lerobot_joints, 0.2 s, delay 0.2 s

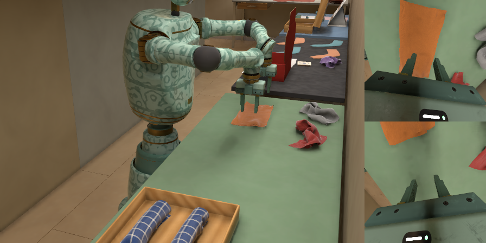R joints 104 34 -103 109 -118 94 -45, 457 -129 921, 0 0 -100, 100 1 0, 44. L joints 99 39 -96 109 118 -101 11, 462 152 921, 0 0 -100, 100 -3 0, 44. Torso joints 288. Base. Camera 752 -1709 1512, -32 87 -38, 94 35 0
{"right_j1.pos": 104.3, "right_j2.pos": 34.4, "right_j3.pos": -102.9, "right_j4.pos": 109.2, "right_j5.pos": -118.0, "right_j6.pos": 94.5, "right_j7.pos": -44.6, "right_grip.pos": 40, "left_j1.pos": 98.8, "left_j2.pos": 38.5, "left_j3.pos": -96.2, "left_j4.pos": 109.4, "left_j5.pos": 118.5, "left_j6.pos": -101.0, "left_j7.pos": 10.8, "left_grip.pos": 40, "t1.pos": 288.2, "forward.pos": 0.0, "left.pos": 0.0, "turn_left.pos": 0.0}

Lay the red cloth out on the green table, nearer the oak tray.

{"right_j1.pos": 103.9, "right_j2.pos": 34.6, "right_j3.pos": -102.5, "right_j4.pos": 108.4, "right_j5.pos": -118.1, "right_j6.pos": 94.2, "right_j7.pos": -43.4, "right_grip.pos": 40, "left_j1.pos": 98.8, "left_j2.pos": 38.5, "left_j3.pos": -96.3, "left_j4.pos": 109.4, "left_j5.pos": 118.4, "left_j6.pos": -100.9, "left_j7.pos": 10.8, "left_grip.pos": 40, "t1.pos": 288.2, "forward.pos": 0.0, "left.pos": 0.1, "turn_left.pos": 0.0}
